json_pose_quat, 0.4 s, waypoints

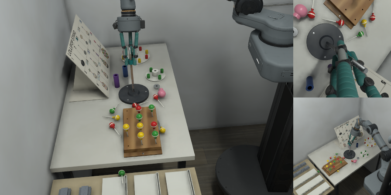R 665 -47 189, -1 38 -92, -3 92 38, 27. Base. Camera 512 1086 906, 6 -77 -63, -100 -4 -4
{"arm": {"position": [0.665, -0.047, 0.189], "rotation": [0.001, 0.015, -0.981, -0.195], "gripper": 0.027}, "base": [0.000, 0.000, 0.000]}

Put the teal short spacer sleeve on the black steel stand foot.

{"arm": {"position": [0.665, -0.048, 0.123], "rotation": [0.003, 0.015, -0.981, -0.196], "gripper": 0.022}}
